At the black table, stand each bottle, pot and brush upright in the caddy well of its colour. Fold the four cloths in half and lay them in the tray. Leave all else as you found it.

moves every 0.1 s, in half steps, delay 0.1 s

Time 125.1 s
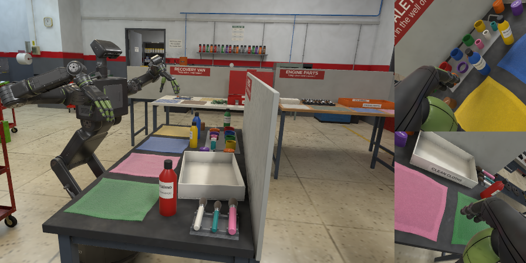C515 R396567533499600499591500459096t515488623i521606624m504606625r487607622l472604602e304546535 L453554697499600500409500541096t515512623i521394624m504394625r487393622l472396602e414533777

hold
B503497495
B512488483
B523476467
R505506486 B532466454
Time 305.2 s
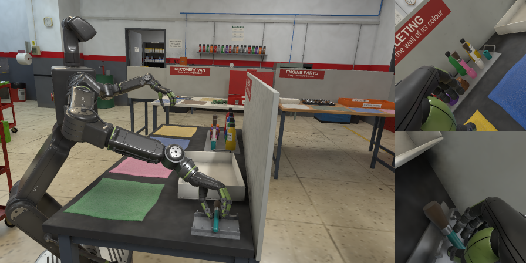C515 R516617431520589459598480504026t516525624i522566625m503566625r487563622l472566610e411552445 L454575672527595485417531547048t515485625i521421625m504422625r488421621l472419609e351558689

Rt500501500
Rt500502500l500501500
hold
hold
R496496501502502500500i500501500l500501500
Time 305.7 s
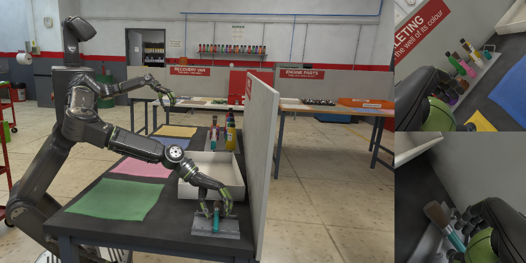C515 R516617431520589459598480504032t515523624i521570625m503570625r487571621l473573609e411552445 L454575672527595485417531547048t515485625i521421625m504422625r488421621l472419609e351558689

R496496499506502500500
R496496499510504499500
R498496499515504500500
R496496499515504500500
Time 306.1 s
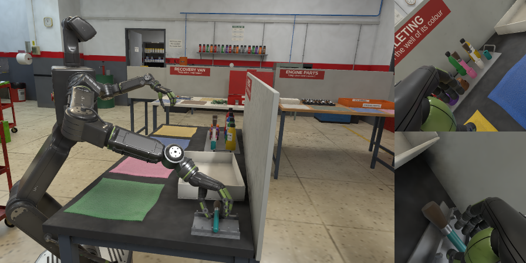C515 R515617431519591464598480500033t515523624i521571625m503570625r487571621l473574609e411552445 L454575672527595485417531547048t515485625i521421625m504422625r488421621l472419609e351558689

R496496499515504500500
R495498497515506500500
R495496497515506500500
R496494499513504501500
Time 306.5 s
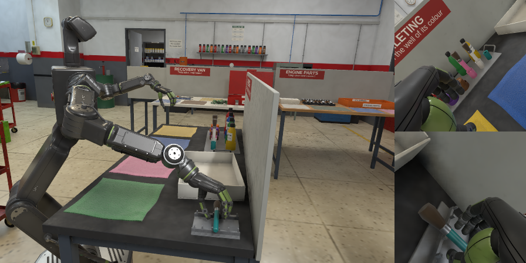C515 R515618431517595473598481494033t515523624i521571625m503570625r487571621l473574609e412550445 L454575672527595485417531547048t515485625i521421625m504422625r488421621l472419609e351558689

R496494499510504499500
R498496499508502500500
R498498499506502500500
hold
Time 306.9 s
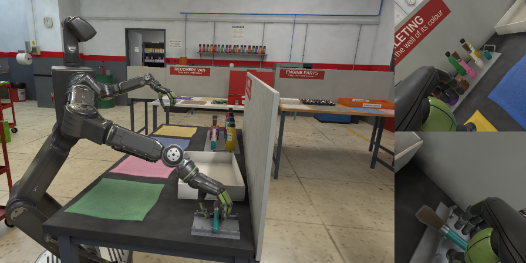C515 R515617431516597480598482491033t515523624i521571625m503570625r487571621l473574609e412549445 L454575672527595485417531547048t515485625i521421625m504422625r488421621l472419609e351558689

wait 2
R499498502t500502500i500499500m501499500r500498500l500498500
R499500502t500507499i500497499m501498499
R498500500t500502500i500499500m500499500r500499500
Rt500505499i500497500m500498500
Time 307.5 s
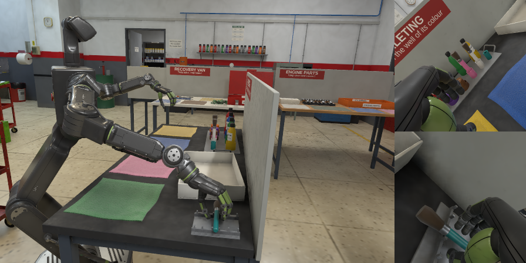C515 R515618431515597481598483490030t515525624i521570625m504570625r487570621l473572609e412549445 L454575672527595485417531547048t515485625i521421625m504422625r488421621l472419609e351558689

Rt500499500i500501500m499500500
Rt500498500i500499500m501500500
Rt500502501i500496500m500495500r500495500l500495500
Ri500497500m500495500
Ri500496500m500495500r500495500l500495500
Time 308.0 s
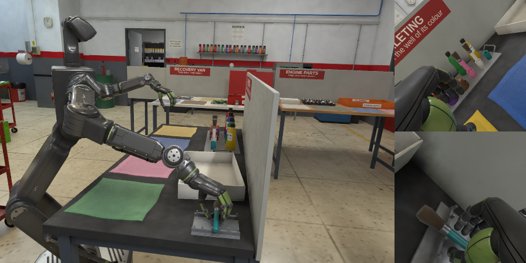C515 R515618431515597481598482490027t515527624i521568625m504568625r487569622l472571609e412549445 L454575672527595485417531547048t515485625i521421625m504422625r488421621l472419609e351558689

Rt500504500i500496500m500495500r500495500l500495500
Rt499504500m500495500r500495500l500494500
Rt499505500i500496500m500495500r500495500l500494500
Rt500505500i500496500m500501500r500495500l500494500
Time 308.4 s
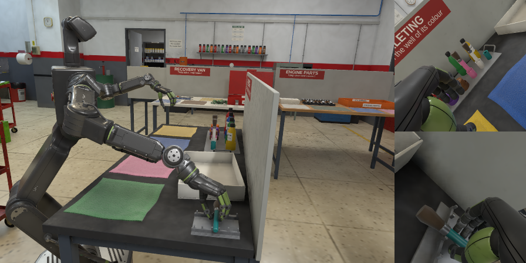C515 R515618431515597481598482490016t515532625i521563625m504562626r487562622l472564609e412549445 L454575672527595485417531547048t515485625i521421625m504422625r488421621l472419609e351558689

Rt500500499r500495500l500494500
Rt500500499i500496500r500495500l500494500
Rt500506498i500499499m500497499r500499499l500499500
Rt501514497i499497499m500495499r500498499
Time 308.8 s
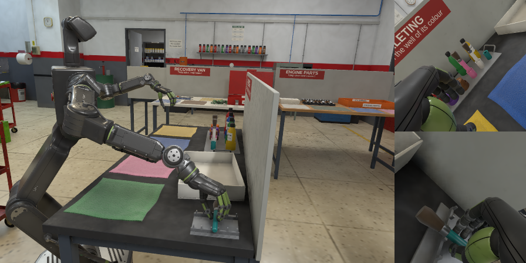C515 R515618431515597481598482490014t515532624i521560625m504562626r487557622l472556610e412549445 L454575672527595485417531547048t515485625i521421625m504422625r488421621l472419609e351558689

Rt502521494i499495498m500494498
Ri499492497m500495498
Ri500491497m500494498r501497499
Ri500490497
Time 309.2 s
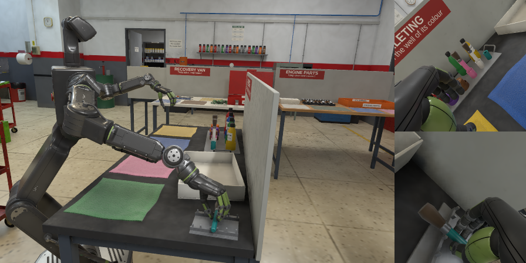C515 R515618431515597481598483490010t516536624i521561625m504560625r487557622l472557610e412549445 L454575672527595485417531547048t515485625i521421625m504422625r488421621l472419609e351558689

Rt501516494
hold
hold
R498492500
R498486500
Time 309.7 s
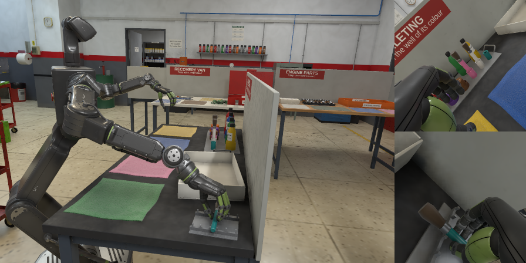C515 R515618431515597481598482490010t516536624i521560625m504560625r488557622l472557610e412549445 L454575672527595485417531547048t515485625i521421625m504422625r488421621l472419609e351558689

R496484501
R497486503
R497488503
Rt499516494m501494497
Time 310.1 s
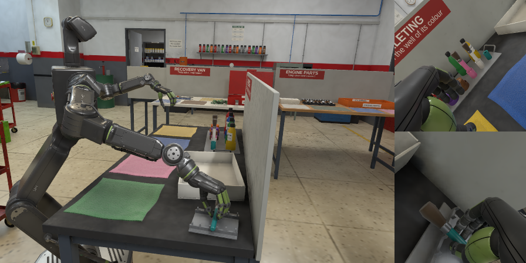C515 R515616431515597481598482490010t516536624i521560625m504560626r488556621l472557610e412549445 L454575672527595485417531547048t515485625i521421625m504422625r488421621l472419609e351558689

hold
hold
R498502500
R498506500
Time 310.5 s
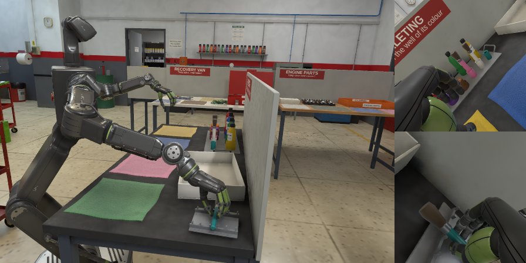C515 R515616431515597481598482490010t516535624i521560625m504560625r488556621l472557610e411549445 L454575672527595485417531547048t515485625i521421625m504422625r488421621l472419609e351558689

R498504500
R498502500
hold
hold
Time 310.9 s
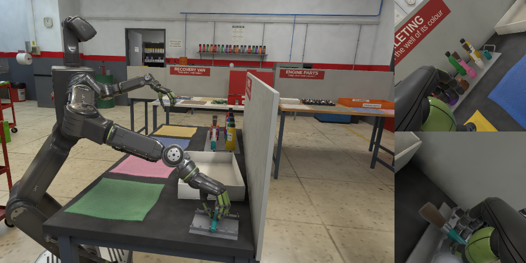C515 R515618431515597481598482490010t516535624i521560625m504560625r488556621l472557610e412549445 L454575672527595485417531547048t515485625i521421625m504422625r488421621l472419609e351558689

hold
R498498500t499508498i500495499m500497499r500499500
Rt499500500i500499500m500499500r500500501
Rt500498500i500502500m500502500r500502500l500502500
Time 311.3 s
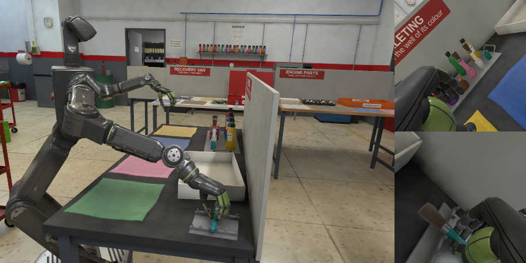C515 R515618431515597481598483490010t516535624i521560625m504560625r488556621l472557610e412549445 L454575672527595485417531547048t515485625i521421625m504422625r488421621l472419609e351558689

R496496501t500496500i500504500m500504500r500504500l500505500
Rt500491499i500510499m500510499r500510500l500512500
Rt500490500m500508500r500509500
Rt500494500i500505500r500509500l501508500
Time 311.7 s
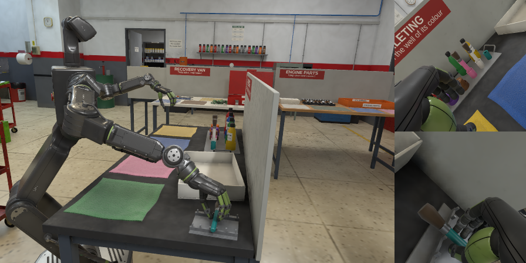C515 R515618431515597481598482490019t516530625i521565626m504564625r488560622l472562610e412549445 L454575672527595485417531547048t515485625i521421625m504422625r488421621l472419609e351558689

Rl500505500
Rr500503500
hold
hold
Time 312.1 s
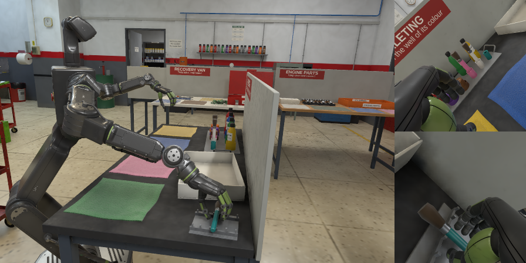C515 R515618431515597481598482490030t515524625i521570625m504569625r488569622l472572610e412549445 L454575672527595485417531547048t515485625i521421625m504422625r488421621l472419609e351558689

R499484502t500499500i500501500m500501500r500501500l500501500
R499472502
R496460501r500501500
R494456500502504500500
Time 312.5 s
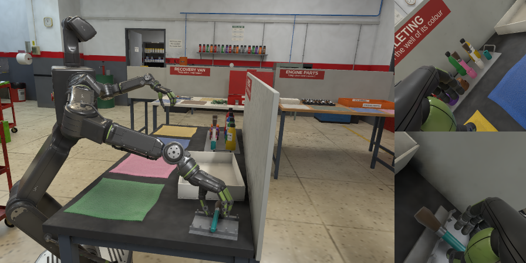C515 R515614431515597481598482490032t515524624i521570626m504570625r488570622l472573610e412549445 L454575672527595485417531547048t515485625i521421625m504422625r488421621l472419609e351558689

R494466500502512500500e490514501
R496478499502520500500t500494500i500505500m500506500r500506500l501506500e497516503
R498490499504528499500t500483500i500517500m500515500r500516500l500517499
R495496497506534499500t500471500i500528500m500524501r500527500l499522497
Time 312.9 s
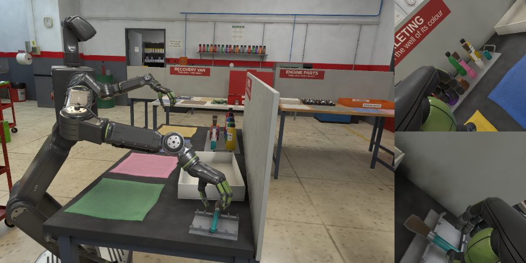C515 R514608431514597481596482479037t515521625i521573626m504573625r488574622l472576610e409551445 L454575672527595485417531547048t515485625i521421625m504422625r488421621l472419609e351558689

R495496497506536499500t500472499i500529499m500529500r500526501l500521495
R495496497503536497500i500519498m500522499r500521499l501513495
R495496497503538497500t500490498m500513499r500511499l501510495
R495498495506538499500l500506497
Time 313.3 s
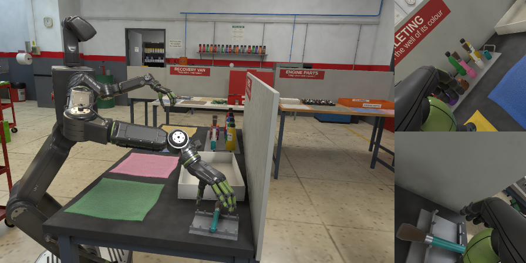C515 R514608430511598481587481454096t515491624i521604625m504604626r488604622l472600605e411552445 L454575672527595485417531547048t515485625i521421625m504422625r488421621l472419609e351558689

R495496497506538499500
R495496495504538499500
R495496497504536499500
R495498497506536499500
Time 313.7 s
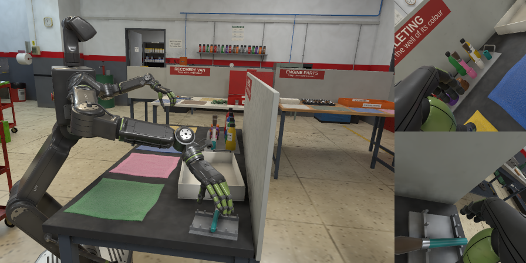C515 R513608429507598482570482430096t515488623i521605624m504606625r487607622l472604602e417549447 L454575672527595485417531547048t515485625i521421625m504422625r488421621l472419609e351558689

R493498498506538499500
R493496498506538499500
R495496497503536497500
R494494493503536497500
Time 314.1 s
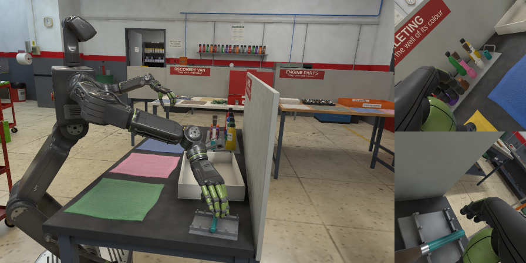C515 R512609428504599484548485413096t515488623i521605624m504606625r487607622l472604602e425540449 L454575672527595485417531547048t515485625i521421625m504422625r488421621l472419609e351558689

R495494495504534499500
R494496500506532499500
R496496499504528499500
R495496497504526499500
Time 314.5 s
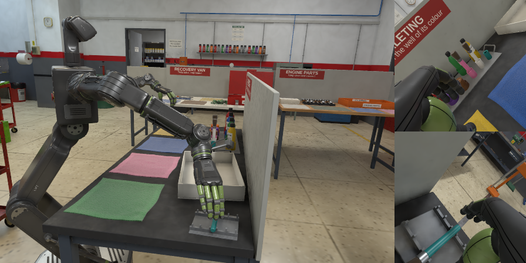C515 R512608427502599486524486404096t515488623i521605624m504606625r487607622l472604602e436527457 L454575672527595485417531547048t515485625i521421625m504422625r488421621l472419609e350558689

R496496499504522499500
R494498500502518500500
R496498501502516500500
R496496501502512500500
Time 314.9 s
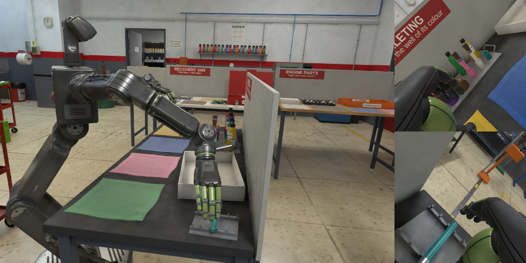C515 R511608426500599488509488401096t515488623i521605624m504606625r487607622l472604602e441525462 L454575672527595485417531547048t515485625i521421625m504422625r488421621l472419609e350558689

R496496499502508500500
R496496499500506500500
hold
hold
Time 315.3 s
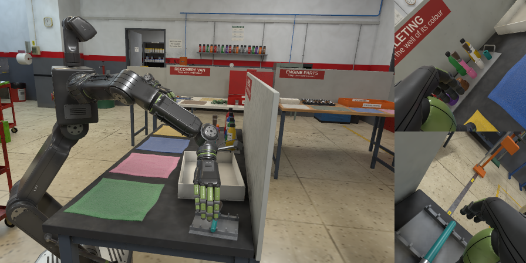C515 R511608426500599489503489401096t515488623i521605624m504606625r487607622l472604602e443525464 L454575672527595485417531547048t515485625i521421625m504422625r488421621l472419609e350558689

R501496496500502498500
R504496493501504498500
R503496495
R500496498
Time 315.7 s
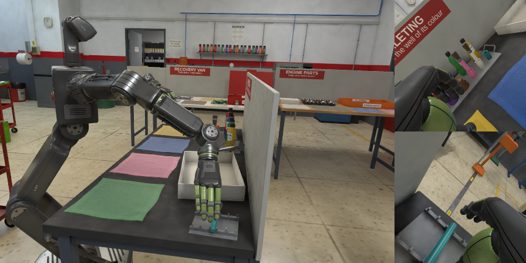C515 R512608425500599489501489401096t515488623i521605624m504606625r487607622l472604602e444526465 L454575672527595485417531547048t515485625i521421625m504422625r488421621l472419609e350558689

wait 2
R496498501 L496500501
R496506501e503512503 L496508501e502510500
R498520500e503526503 L498522500e502524500
R498528500e503534503 L498530500e504532499
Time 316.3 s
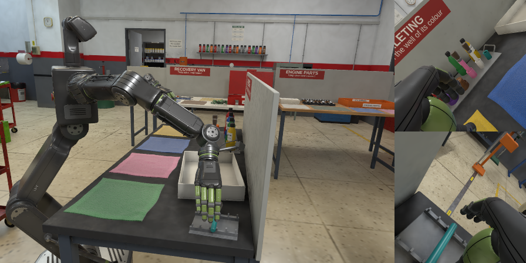C515 R512609425500599489501489401096t515488623i521605624m504606625r487607622l472604602e444527465 L454576672527595485417531547048t515485625i521421625m504422625r488421621l472419609e350558689

R498522500e502528501 L498524500e502528500
R497508503500500500500e500514500
hold
R496496501
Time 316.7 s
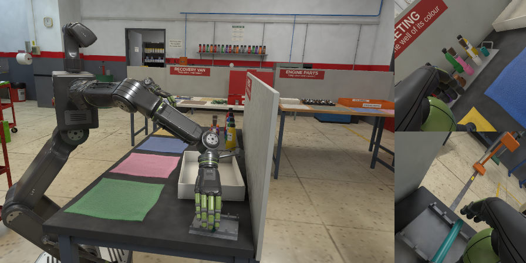C515 R512614425500599489501489401096t515488623i521605624m504606625r487607622l472604602e444532465 L454581672526595485417530547048t515485625i521421625m504422625r488421621l472419609e350564689

hold
R498498500
R498498500 L496500501
R498506500e503510503 L496508501e502510500
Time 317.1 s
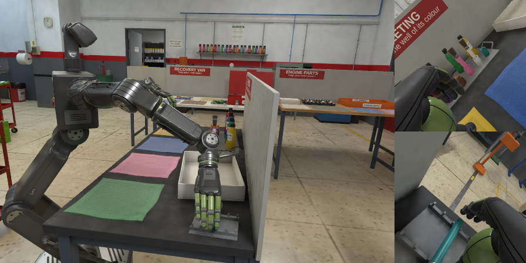C515 R512614425500599489501489401096t515488623i521605624m504606625r487607622l472604602e444532465 L454581672527595485417531547048t515485625i521421625m504422625r488421621l472419609e350564689

R496518501e502522501 L496518501e502522500
R496522501e500528500 L496526501e502528500
R496514501e500520500 L498518500e502520500
hold
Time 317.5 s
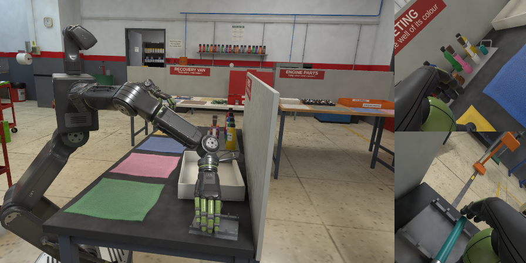C515 R512618425500599489501489401096t515488623i521605624m504606625r487607622l472604602e444536465 L454585672527595485417531547048t515485625i521421625m504422625r488421621l472419609e350568689

R498498500
hold
hold
hold
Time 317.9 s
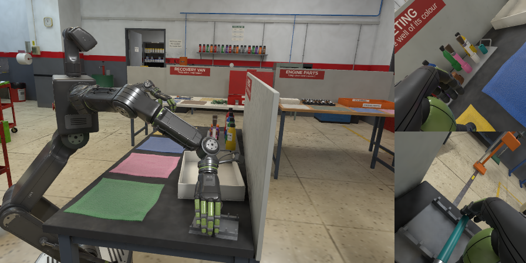C515 R512619425500599489501489401096t515488623i521605624m504606625r487607622l472604602e444537465 L454585672527595485417531547048t515485625i521421625m504422625r488421621l472419609e350568689

Rt500505501i500492501m500495500r500495500l500497502
hold
Rt500507501r500495500
Rt500503501i499500501m500495500r500495500l500497502
Rt500505501i499497501m500500499r500493500l500494503
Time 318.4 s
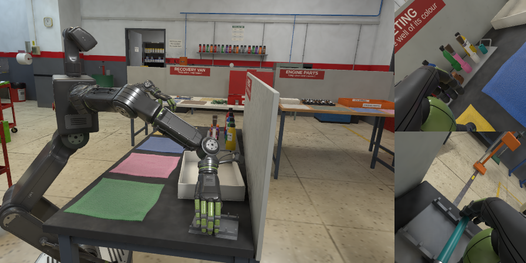C515 R512619425500599489501489401095t515490623i522600625m504602625r488602622l472602604e444537465 L454586672527595485417531547048t515485625i521421625m504422625r488421621l472419609e350568689

Rt500509502i499493501m500499500
Rt500516502i500488501m500498500
Rt500522503i500486502m500496501
Rt500521503i500487502
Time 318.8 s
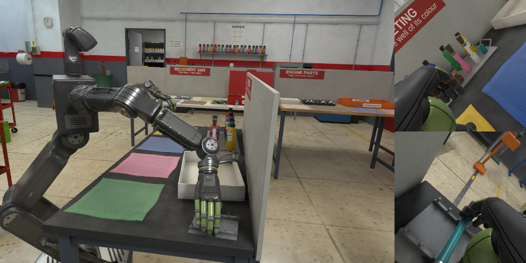C515 R512619425500599489501489401093t515492624i521600625m504601625r488595622l472596607e444537465 L454586672527595485417531547048t515485625i521421625m504422625r488421621l472419609e350568689

Rt500516502i499492501m501492501r500499500l500499500
Rt500512501i498494500
Rt500514501i498493500m502490500
Ri498493501
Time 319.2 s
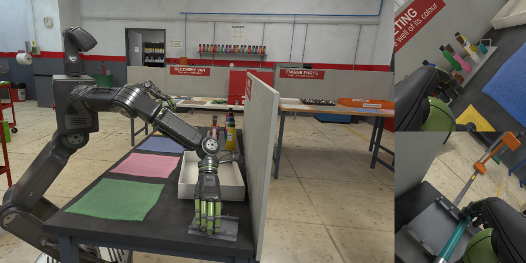C515 R512619425500599490501490401088t515496625i522595626m503602625r488594622l472594607e444537465 L454586672527595485417531547048t515485625i521421625m504422625r488421621l472419609e350568689

Rt500514502i498495501m502493501
Rt500512502i498496501m502496501
Rt500510501i498497500
Ri498496500m502492500
Rt500512502i498494501
Rt500512502
Rt500513502
Rt501524502i498490501m502490501
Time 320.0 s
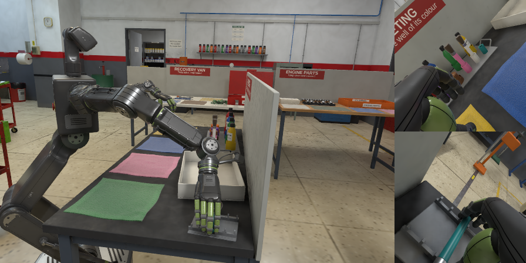C515 R512619425500599490501490401087t515496625i522595626m503602625r488594622l472595607e444537465 L454586672527595485417531547048t515485625i521421625m504422625r488421621l472419609e350568689

Rt501534501i498485501m502487501
Rt501534500
Ri498484500m502486500
hold
Rm502485501
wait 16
Rt500531500i497484501m503485500
hold
hold
hold
hold
Rt500517502i498491501m502492501
Rt500502500i500499500m500499500
Rt500498500i500502500m500502500r500502500l500502500
Rt500497500i500504500m500504500r500505500
Rt500494499i499508500r500512500l501506497
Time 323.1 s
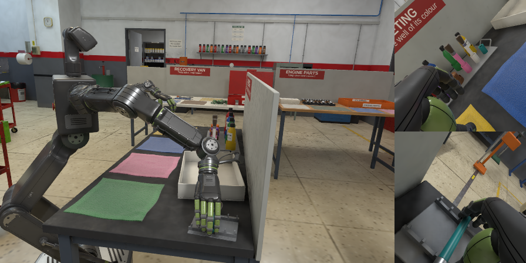C515 R512619425500599490501490401090t515495624i522596625m503603625r488594622l472595607e444537465 L454586672527595485417531547048t515485625i521421625m504422625r488421621l472419609e350568689

Rt500493498i499508499m501502500l500511494
Rt500493498i499506499r500507500l500509495
Rt500497499l499504498
hold
